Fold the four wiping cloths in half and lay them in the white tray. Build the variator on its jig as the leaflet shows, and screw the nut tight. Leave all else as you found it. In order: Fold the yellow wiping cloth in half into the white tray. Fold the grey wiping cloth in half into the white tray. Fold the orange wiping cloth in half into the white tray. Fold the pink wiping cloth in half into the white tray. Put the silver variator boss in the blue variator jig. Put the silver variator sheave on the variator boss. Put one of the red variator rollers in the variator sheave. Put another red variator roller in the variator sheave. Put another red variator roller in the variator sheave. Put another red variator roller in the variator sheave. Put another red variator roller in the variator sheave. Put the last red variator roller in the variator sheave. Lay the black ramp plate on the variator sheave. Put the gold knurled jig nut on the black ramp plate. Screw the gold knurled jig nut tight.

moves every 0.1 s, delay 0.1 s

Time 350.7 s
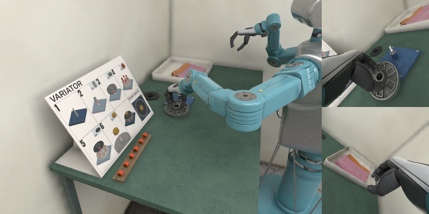C530 R607588576471594519422465552024t515527624i521566625m504566625e676606584 L517626480503597523572514432044t515483624i521425625m504423625e555578383

L500500500501504501500
L500500500501503501500
hold
hold
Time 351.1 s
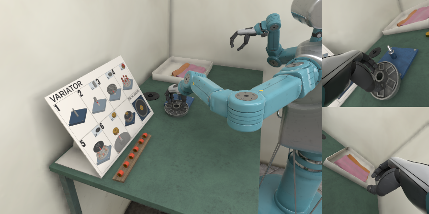C530 R607588576471594519422465552024t515527624i521566625m504566625e676606584 L517626480503597523568515428048t515484624i521422625m504422625e555577383

Lt500497500i500502500m500502500
L500501501i500501500m500501500
L500502501t501491499i500505500m500503500
L500503501t500498500i500503500
L501503501t500494500i500504500m500502500
L501503500t500502500i500501500
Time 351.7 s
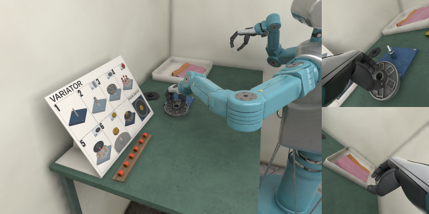C530 R607588576471594519422465552024t515527624i521566625m504566625e676606584 L517627481503597523568515428039t516479624i521425625m504424625e555578383

L500503500t500502500
L500503500
L500504501
L500504501
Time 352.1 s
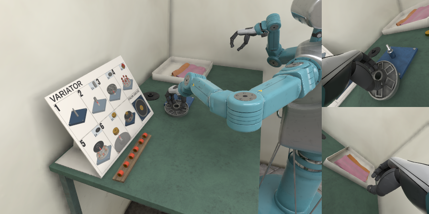C530 R607588576471594519422465552024t515527624i521566625m504566625e676606584 L517628481503597523568515428039t515480624i521426625m504425625e555578383

L500500500
Lt500500501
hold
hold
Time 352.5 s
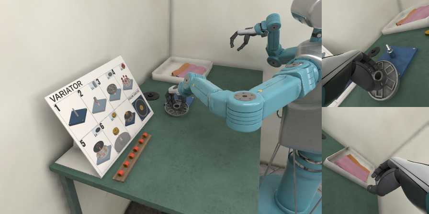C530 R607588576471594519422465552024t515527624i521566625m504566625e676606584 L517629481503597523568515428040t515481624i521426625m504425625e555578383

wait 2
Lt500496499i500502500m500502500
Lt500494499i500504500m500504500
Lm500504500
Lt500501500i500504500m500504500
